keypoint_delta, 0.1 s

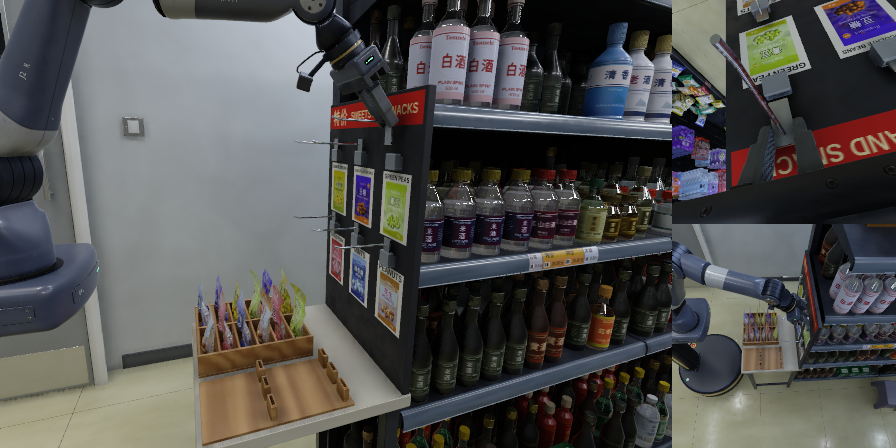R 90 -44 674, 59 77 24, -37 0 93, 21. Camera 1203, 1 22 98, 100 -3 0

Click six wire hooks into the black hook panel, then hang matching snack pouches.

R505500502498499509504499492
